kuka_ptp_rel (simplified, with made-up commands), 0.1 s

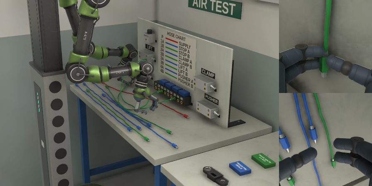R joints 13 -23 117 -11 -112 -12, 313 -300 926, 33 -12 -94, 94 1 33, 24, tips 0 -21 129, 12 20 131, -12 20 131. L joints 9 9 74 -26 -97 -56, 498 315 856, 17 -11 -98, -65 74 -19, 4, tips 0 9 125, 12 -11 130, -12 -14 132. Torso joints 791. Base. Camera -659 -2024 1776, 44 83 -35, 88 -47 -1

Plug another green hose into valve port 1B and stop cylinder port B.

R: GRIP(23.5)
L: GRIP(0.0)
